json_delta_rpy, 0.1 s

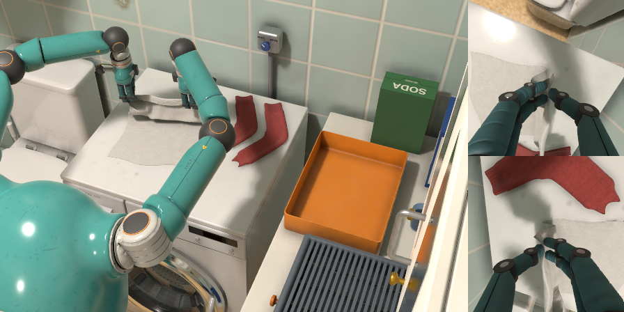R 674 -72 951, 21 4 -98, -96 -19 -21, 0, tips 0 -9 146, 12 4 148, -12 5 147. L 628 119 956, 12 3 -99, 95 28 12, 0, tips 0 11 146, 12 -6 147, -12 -4 147. Base. Camera -564 -744 2181, 63 28 -72, 37 -93 -3

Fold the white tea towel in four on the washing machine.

{"right": {"position": {"x": 17.1, "y": 3.5, "z": -5.8}, "rotation": {"roll": 0.3, "pitch": -2.3, "yaw": 0.0}}, "left": {"position": {"x": 17.3, "y": 3.1, "z": -5.8}, "rotation": {"roll": 0.4, "pitch": -1.3, "yaw": 0.0}}}
